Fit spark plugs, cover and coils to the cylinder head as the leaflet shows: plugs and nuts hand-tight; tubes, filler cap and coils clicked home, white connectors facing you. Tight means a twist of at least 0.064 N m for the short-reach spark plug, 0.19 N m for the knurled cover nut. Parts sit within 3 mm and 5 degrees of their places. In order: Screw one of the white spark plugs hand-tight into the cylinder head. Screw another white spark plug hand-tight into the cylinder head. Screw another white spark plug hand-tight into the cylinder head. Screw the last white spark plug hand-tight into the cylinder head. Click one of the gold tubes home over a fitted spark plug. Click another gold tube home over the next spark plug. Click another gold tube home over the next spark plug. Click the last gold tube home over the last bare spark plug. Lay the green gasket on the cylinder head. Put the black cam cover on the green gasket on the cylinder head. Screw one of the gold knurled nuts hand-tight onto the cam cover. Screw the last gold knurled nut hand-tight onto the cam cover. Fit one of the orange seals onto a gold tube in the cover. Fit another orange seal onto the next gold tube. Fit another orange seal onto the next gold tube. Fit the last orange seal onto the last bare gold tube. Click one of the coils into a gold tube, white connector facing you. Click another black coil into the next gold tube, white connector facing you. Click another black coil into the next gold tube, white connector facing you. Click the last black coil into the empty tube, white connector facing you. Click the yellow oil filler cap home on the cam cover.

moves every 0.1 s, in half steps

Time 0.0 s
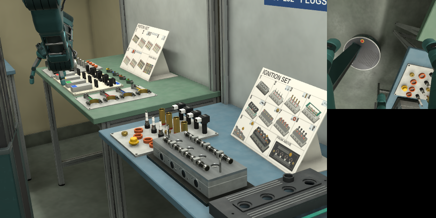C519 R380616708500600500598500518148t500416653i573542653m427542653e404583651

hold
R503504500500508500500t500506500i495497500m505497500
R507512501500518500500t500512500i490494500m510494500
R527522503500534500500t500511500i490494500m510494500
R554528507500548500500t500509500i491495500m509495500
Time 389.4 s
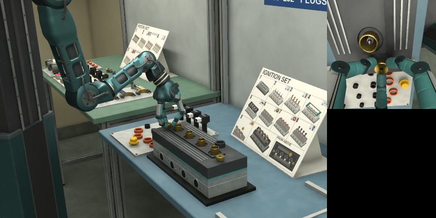C519 R496648644499600500403499524021t500482651i515509650m483510651e430605607

R501498501499628499500
R503498503499618499500t500506498i491495496m511494495
R503498503499570499500t500502499i497498498m504498498
R504498501499514501500t500499500i500500499m499500500
R503500500499450501500
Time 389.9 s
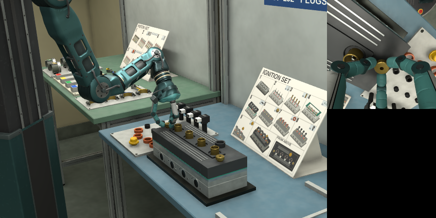C519 R496648644500600500444500583023t500481651i517510651m483510651e438602615

R500500500500402500500i499499500
R499500499500380500500
R500500497500376500500
R501500499500376500500i497498499
R500500500501384499500t500499502i502501501m498501501
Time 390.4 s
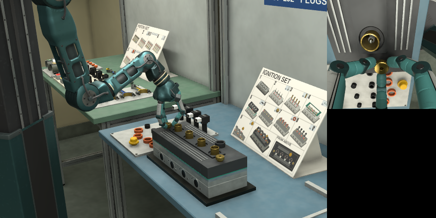C519 R496648644499600499400499498024t500480651i517510651m481511652e428606605

R501500501501430499500t500499501i499499500m502499500
R501500499501488499500t500504499i492496497m508495497
R499500499501552501500t500511495i485491492m515491492
R499500499501596501500t500511495i484491492m516491492
R501500501500620500500t500508496i488493494m513492493
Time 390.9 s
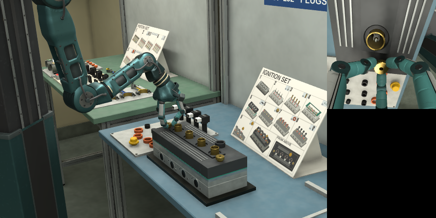C519 R496648644499600500400499502020t500482651i515509651m483510651e428606605

R501500501499626499500t500509496i487492493m514492493
R501498501499626499500
R501498501499616501500
R504498501499576501500
hold
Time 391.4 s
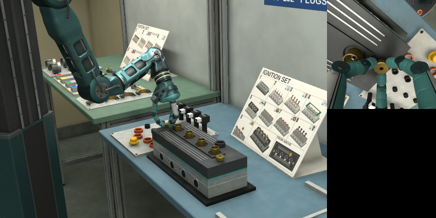C519 R495648644500600500447500585020t500482651i515509651m484509651e438602616

R503498500
R503498500500500500500
hold
Rt500507497i489494495m511494495
R503498500500494500500t500502499i496498498m504498498
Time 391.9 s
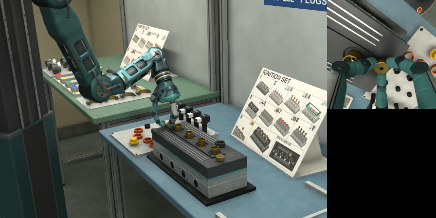C519 R495648644500600500449500586020t500482651i516509652m483510651e438602616

R503498500500482500500t500499500i501500500m499500500
R503500500500442500500t500499500m499501500
R501500501500402500500t500499500
R499500499500380500500i499499499
R499500499500376500500
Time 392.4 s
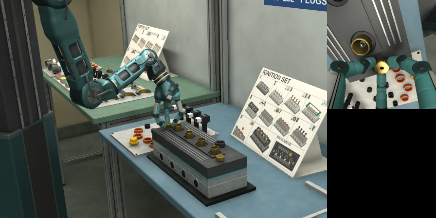C519 R496648644499600500405499531025t500480651i518510652m482510652e432605610

R500500497500376500500i498499499
R501500499501384499500t500499501m501499500
R503500500501430499500t500504499i493496497m507496497
R500500500501488499500t500509496i487493494m514492493
R499502499501552501500t500510495i486492492m516491491
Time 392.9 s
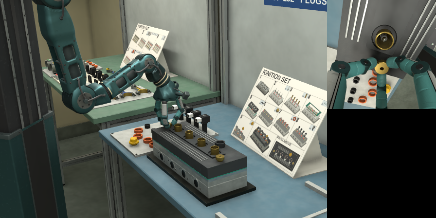C519 R496648644500600499403500475021t500482651i516509651m482510652e426606603

R499502499501598501500i486492493m515491492
R500500500500620500500
R499500501500624500500
R500500503500624500500t500508497
R501500501499616501500t500506498i490494495m511494495
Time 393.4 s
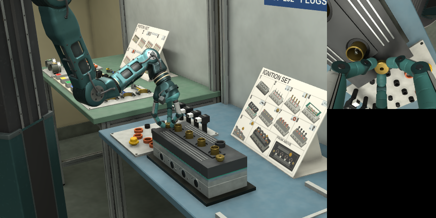C519 R496648644500600501430499572021t500482650i516509651m483510651e434604612

R501498501497572500500t500502499i496498498m504498498
R503498503497514500500t500499500i501500500m499500500
R501500501499448501500
R501500501501400501500
R499502499501378501500
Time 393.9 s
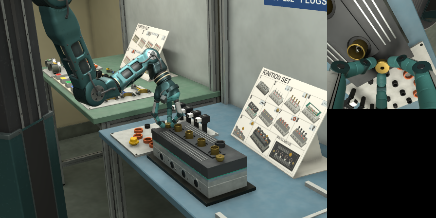C519 R496648644499600500414500551024t500481651i518511652m482510651e434604612

R499500499500376500500i498499499
R500500500501376499500t500501499i498499499
R500500500501384499500t500497502i499500501m498501501
R500500500501430499500t500500501i498499499m502499499
R500500500501488499500t500505498i492495496m509495496
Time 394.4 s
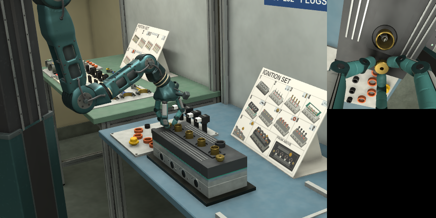C519 R496648644500600499405500468024t500480652i517510651m481511652e426606603

R500500500501552501500t500512495i486492493m516491493
R500500500501598501500t500509496i488493494m513493494
R500500500500620500500
R501500501499624499500t500509496i487493493m514492493
R501498501497626500500
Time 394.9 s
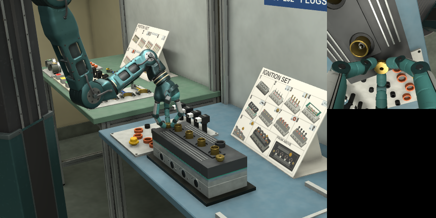C519 R496648644500600501416500555020t500482651i516509651m483510651e432605609

R501498501499618501500t500507497i490494495m510494495
R501498501499572501500t500502499i497498498m503498498
R503498500499514501500t500499500i501500500m499500500
R501500501500448500500t500499500m499501500
R500500500500400500500
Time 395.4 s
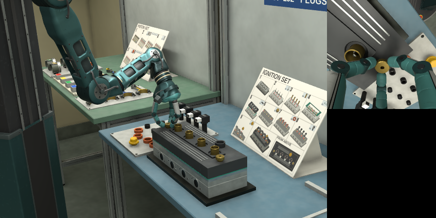C519 R496648645500600500427500569024t500480651i518511652m482510651e436603614

R499500499500380500500
R500500497500376500500
R501500499500376500500
R500500500501384499500t500499500
R500500500503430497500t500504498i494496497m507496497
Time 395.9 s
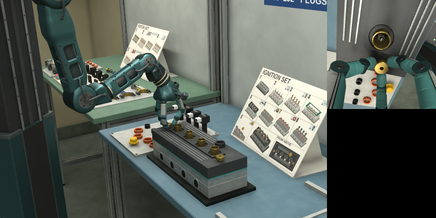C519 R496648644500600499404500471024t500480651i517510651m482511651e427606604

R500500500501488499500t500509496i488493494m513493494
R500500500501552501500t500511496i486492493m515491493
R500500500501598501500
R500500500500620500500t500509496
R500500500499624499500
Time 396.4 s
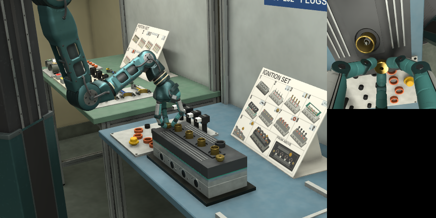C519 R496648644500600501406500535020t500482651i516509651m483510651e429605607

R501500501499626501500
R501500501499618501500
R501498501497576500500
hold
hold
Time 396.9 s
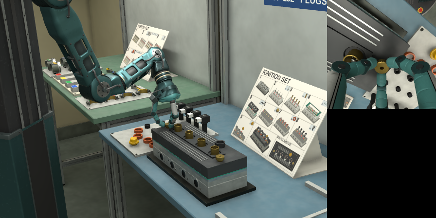C519 R496648644500600499449501586020t500482651i516509651m484509651e438602616

R503498500501500501500
hold
hold
R501500501500494500500t500507497i490494495m510495495
R501500501500482500500t500502499i496498498m503498498
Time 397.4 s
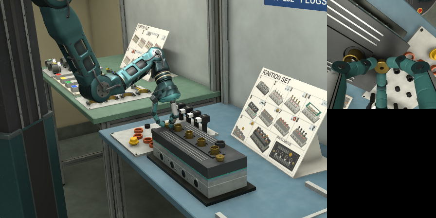C519 R496648644500600500447500585021t500482651i516509651m484510651e438602616

R501500501500442500500t500499500i501500500m499500500
R501500501501402501500
R500500500500380500500
R500500497500374500500
R500500497501376499500
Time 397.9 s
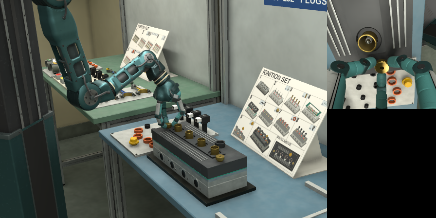C519 R496648645499600499400499509024t500481651i518510651m482510651e430605607

R500500497501384499500t500499501i499500500
R501500499501430499500t500504499i494496497m507496497
R500500500501488499500t500509496i488493494m513492493
R499502499501552501500t500510495i486492493m516491492
R499502499501598501500t500507497i490494495m513493494
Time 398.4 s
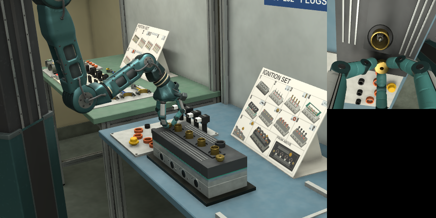C519 R496648644500600500400500492021t500482650i516509650m483510651e427606604

R500500500500620500500t500505498i492495496m510494495
R500500500499624501500t500506497i490494495m512493494
R501500501499626501500t500508496i489493494m513492493
R501500501497618500500t500506497i491495495m511494495
R501498501499572499500t500502500i497498499m504498499
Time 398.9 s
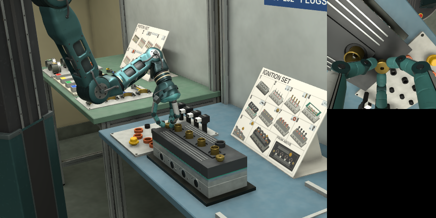C519 R496648644500600500444500583021t500482650i517510651m483510651e437603614

R501498501500514500500t500499500i501500500m499500500
R501500501500448503500t500499500
R500502500500400503500
R499502499500378500500
R499500499501376499500i498499499
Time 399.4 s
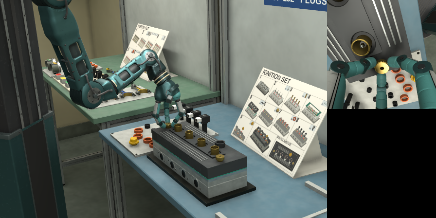C519 R496648644499600500405499531024t500481651i518510651m482510651e432605610

R500500500501376499500
R500500500501384499500t500497502i501500502m498501501
R500498500501430499500t500501500i498499500m504498499
R500498500503488500500t500507497i491495496m510494495
R500500500501552501500t500512495i486492492m516491492
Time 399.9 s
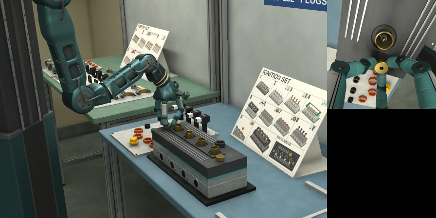C519 R496648644499600500403499474021t500482651i516509651m483510651e426606603

R500502500500598500500t500508497i489494495m512493494
R500500500500620500500t500506497i492496496m510494495
R500500500500624500500t500507497i491495495m511493494
R501500501500626500500t500509496i489494494m513492493
R501500501497618500500t500507497i491495495m511494495
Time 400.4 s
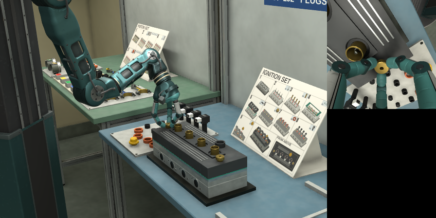C519 R496648644500600501431499572020t500482651i516509650m483510651e434604612

R501498501497570500500t500502499i497498499m503498499
R501498501499512501500t500499500i501500500m499500500
R501500501501448501500
R500500500501402501500
R499500499500380500500
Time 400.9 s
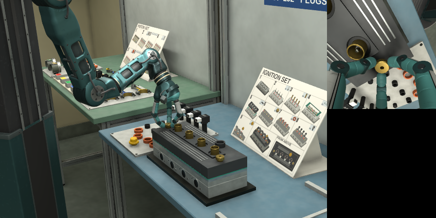C519 R496648644499600500414499551024t500481651i518510651m482510651e434604612

R499500499500376500500
R500500500500376500500i498499500
R500500500501384499500t500499500i500500501
R501500499503430497500t500504499i495497498m506496498
R501500499501488499500t500509497i488493494m512493495
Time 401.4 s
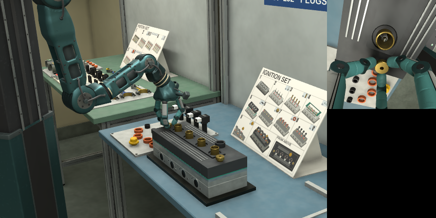C519 R496648644500600500405500468023t500481651i517510651m482510651e426606603

R499500499501552501500m512493494
R500500500501598501500m513493494
R500500500500620500500t500506497i492495496m511494495
R499500501499624499500t500507497i490494495m513493494
R500500503499626499500t500508496i488493494m514492493
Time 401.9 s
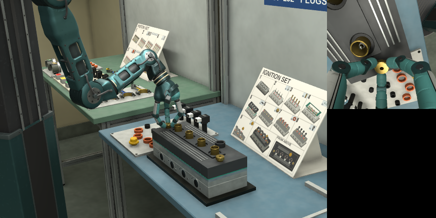C519 R496648644500600500416500555021t500482651i516509651m483510651e432605609

R501500501500618500500
R501500501499576501500
R503498500499532501500
Ri487493493
hold
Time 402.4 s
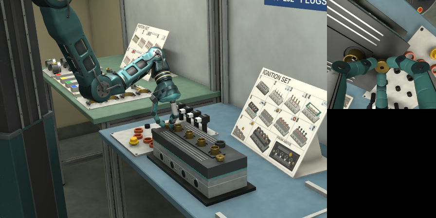C519 R496648644500600500449500586020t500482651i516509651m484509651e438602616

Rt500506497i490494495m509495495
R500500500500496500500t500502499i497498498m503498498
R500500500500484500500t500499500i501500500m499500500
R500500500500442500500
R500500500500402500500
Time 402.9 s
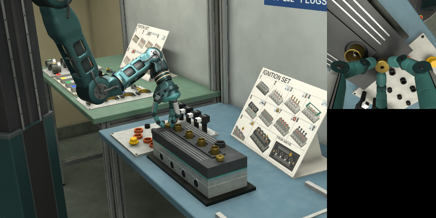C519 R496648645500600500427500568024t500481651i519511652m483510651e436603614

R499500499500380500500
R499500499500376500500
R500500497500376500500
R501500499501384499500t500497501i501501501m498501501
R501500499501430499500t500502500i496498499m504498499
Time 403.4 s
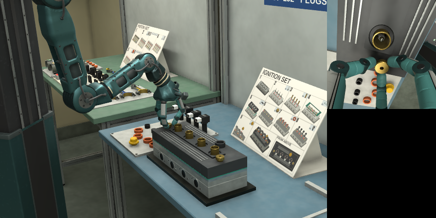C519 R496648644500600499404500471026t500479651i518511652m481511652e427606604

R500500500503488500500t500507497i490494495m511494495
R497502500501552501500t500511495i485491492m516491492
R499502499501598501500t500507497i489494494m513493494
R500500500500620500500t500504498i492495496m509495495
R501500501499624499500t500505498i493496497m508495496
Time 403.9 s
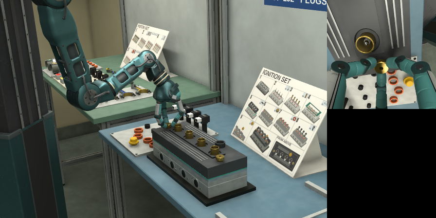C519 R495648644499600500406499535021t500481651i515509651m483510651e430605607

R501500501499626499500t500507497i492495496m510494495
R503500503500618500500t500508497i490494495m512493494
R503498500499576501500t500509496i488493494m513492493
R503498500499530501500i487492493
hold
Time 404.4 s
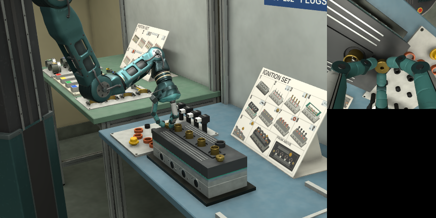C519 R496648644500600500449500586020t500483651i516510651m484509651e438602616

hold
R501500501500496500500t500506498i490494495m509494496
R501500501500486500500t500502499i496498498m503498498
R501500501501456501500t500499500i501500500m499500500
R500500500501424501500
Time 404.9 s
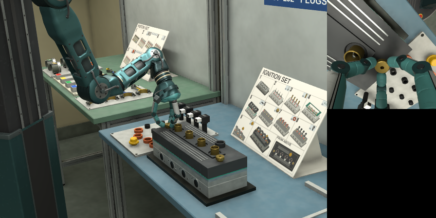C519 R496648644500600500432500573024t500481651i518511652m483510651e437603615

R500500500500410500500
R499500499500408500500
R499500499501408499500
R501500499501414499500t500497501i501500500m498501501
R501500499501446499500t500507497i489493495m511494495
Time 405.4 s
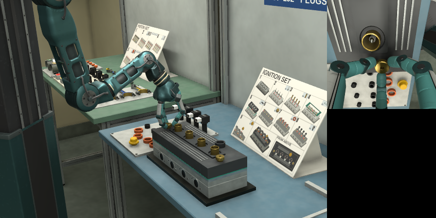C519 R496648644500600500400500503025t500480651i518511651m482511652e429606606

R500500500500482500500t500518491i477487486m523487486
R499500499500502500500t500524487i469482478m531482478
R500500500500512500500t500518491i475486483m526485483
R500500500500542500500t500519490i474485482m527485482
R500498500500574500500t500519489i473485481m527484481
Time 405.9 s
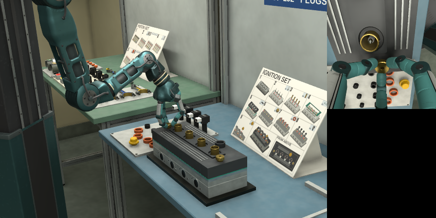C519 R496648644500600500402500520019t500484650i516509651m484509651e429606606

R500500500500590500500t500521488i471484479m529483479
R500500500500594500500
R500500500500594500500
R500498500500588500500t500516491i477487485m523487485
R500498500499556501500t500505497i491495496m508495496
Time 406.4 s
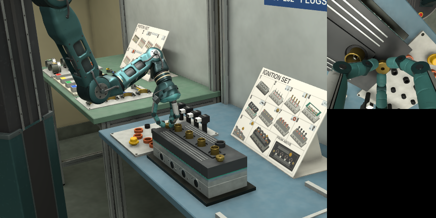C519 R496648644500600500444500583019t500485649i516509651m483510651e437603614

R500500506499520501500t500498501i499500500m501500500
R500500506500500500500t500497501i500500499
R500500503500490500500i499500499
R500502500500464500500
R500500500500442500500t500501500i497498499m503498499
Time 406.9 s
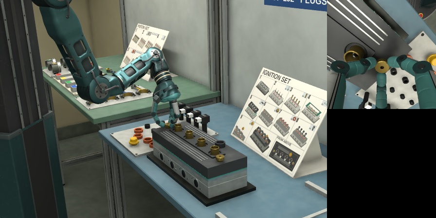C519 R496648644500600500434500575024t500481651i518511651m483510651e437603615

R500500500500456500500t500509496i486492493m513492493
R500500500500486500500t500516492i478487487m521488487
R501500499500504500500t500516492m521488487
R501500499500510500500m521488487
R500500500500520500500t500517491i477486485m523487485
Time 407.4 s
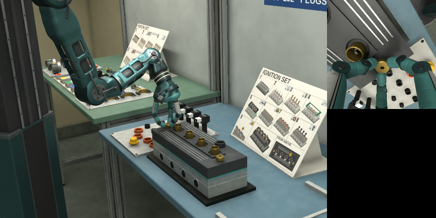C519 R496648644500600500428500569020t500483650i517510651m484509650e435603613

R500498500500532500500t500519490i474485482m525485483
R500498500500538500500t500521488i471483479m528484480
R500500500500538500500
R500500500500524500500t500522487m528484480
R500498500500510500500i471483479
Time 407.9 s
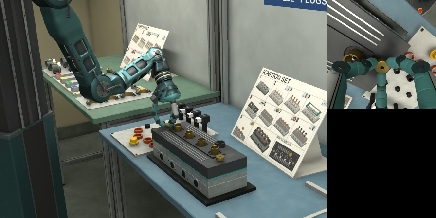C519 R496648644500600500448500585019t500483650i516509650m485509650e438602616

hold
hold
R500498500500496500500t500517491i477487486m522488486
R500498500500486500500t500506497i492495496m508495496
R500500500500456500500t500499500i501500500m499500500
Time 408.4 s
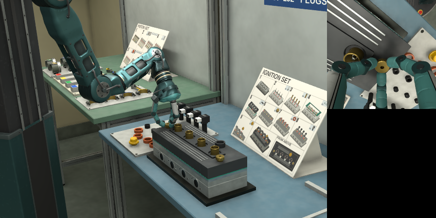C519 R496648644500600500442500581021t500482651i517510651m485509651e438602616

R500500500500426500500
R499500499500410500500
R500500497500408500500
R500500497500408500500
R499500499501414499500i497498499m503498499
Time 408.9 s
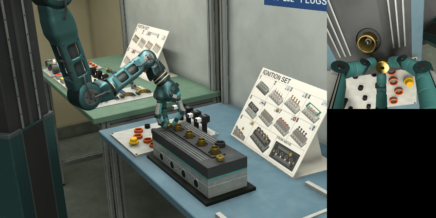C519 R496648645500600499401500515024t500481651i518511651m482510651e430605608

R499500499501448499500t500511495i484491492m516491491
Rt500520489i474485483m527484482
R501500499501502501500t500523487i472484480m530483479
R501500499501512501500t500519489i475486483m526485482
R500500500500542500500t500521488i473484480m529483479
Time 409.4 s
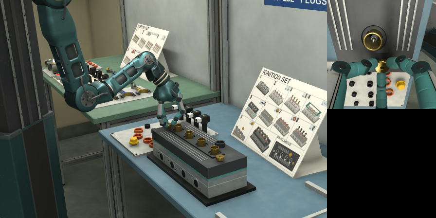C519 R496648644500600500400500507019t500484650i516509650m484509650e428606605

R500502500500572500500
R500502500500590500500
R501510499499594501500t500514492i476486483m525486482
R501510499499596501500t500515491i475486482
R501512499499590501500i475486483m525486482
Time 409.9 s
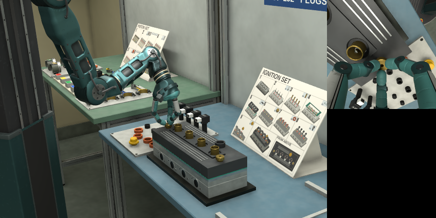C519 R496646645501600500433500575012t500488648i514508649m487507649e435603613

R501512499499558501500t500509495i481489489m518489488
R501512499499522501500t500498501i495497498m505497498
R501512499500502503500t500490504i505503503m494503503
R501512499500492503500t500488505i506504504m492504504
R501512499499466501500t500487505i508504504m491505504
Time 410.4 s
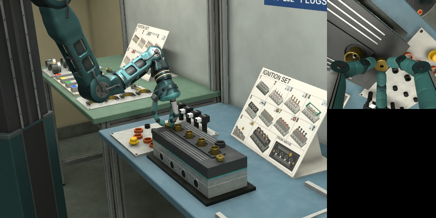C519 R496647644500600500442500581026t500478652i519511652m482510652e438602616

R501508499500444500500t500499501i499499500m501499500
R500502500500458500500t500506498i492495496m509495496
R497502500500486500500t500507498i491495496m510494496
R500500500500502500500t500506498i491495496m509495496
R500500500500508500500t500506498i490494496m510494496
